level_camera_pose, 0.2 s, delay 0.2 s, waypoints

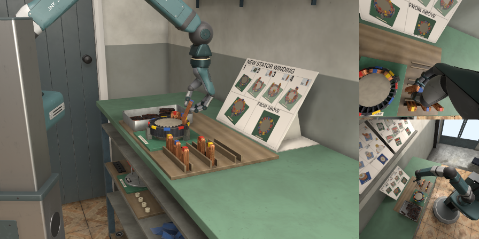R 33 298 1134, -60 80 9, 79 60 -12, 7, tips 15 35 124, 23 57 125, 6 57 125. Base. Camera 462, 0 29 96, 100 1 0
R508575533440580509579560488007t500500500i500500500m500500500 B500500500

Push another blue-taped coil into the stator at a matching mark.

R500575536458580543556560443000t500507498i499496499m499496499
